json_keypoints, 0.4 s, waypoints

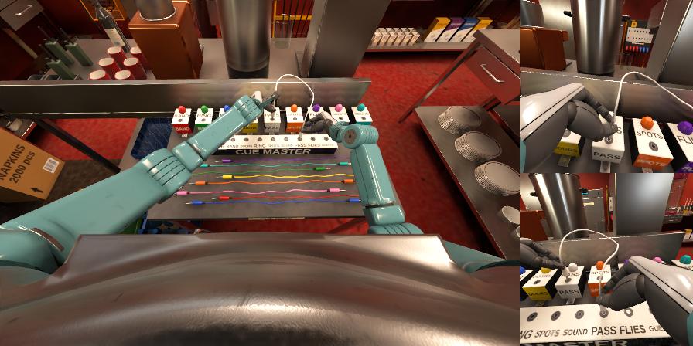R 551 -170 108, 23 67 -71, 95 -33 0, 0, tips 15 38 125, 16 55 126, 7 44 65. L 641 -49 126, 31 -64 -71, -90 -44 0, 0, tips 16 -36 124, 17 -55 125, 7 -44 66. Base. Head 0 62. Camera 92 0 612, 47 0 -88, 0 -100 0
{"right": {"points": [523.6, -249.9, 192.6, 541.8, -166.6, 107.6, 560.7, -173.1, 107.6], "thumb": [15.0, 38.5, 125.0], "index": [16.1, 54.8, 126.3], "middle": [6.6, 44.0, 65.4]}, "left": {"points": [604.1, 27.7, 211.2, 632.1, -53.1, 126.5, 650.1, -44.4, 126.5], "thumb": [16.0, -35.8, 124.0], "index": [16.7, -54.6, 125.3], "middle": [6.7, -43.8, 65.9]}, "base": [0.0, 0.0, 0.000], "head": [-0.001, 1.084]}

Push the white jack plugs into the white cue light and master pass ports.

{"right": {"points": [521.4, -250.1, 174.7, 540.0, -166.9, 89.7, 558.9, -173.4, 89.8], "thumb": [16.5, 53.1, 120.2], "index": [19.4, 39.3, 120.5], "middle": [6.6, 45.0, 63.4]}, "left": {"points": [602.2, 28.4, 194.3, 630.3, -52.2, 109.3, 648.3, -43.5, 109.4], "thumb": [15.6, -44.6, 122.2], "index": [17.9, -47.3, 123.2], "middle": [6.7, -44.8, 63.9]}, "base": [-0.2, -0.3, 0.000], "head": [-0.001, 1.081]}
